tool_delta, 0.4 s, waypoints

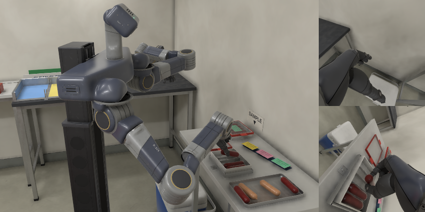R 268 624 1095, 46 88 11, -24 0 97, 9, tips 15 29 124, 15 63 125, 7 45 63, -10 43 56, -22 42 51. L 52 493 1713, 40 84 -36, -50 -13 -85, 96, tips 15 12 123, 21 -106 124, 4 -106 125, -13 -107 122, -28 -104 102. Base. Camera 694, 0 36 93, 100 1 0

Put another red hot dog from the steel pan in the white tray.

R507500523502505502491t501513496i502488495m500500500r500500500l501499500 L500500500500500500500 B500500500
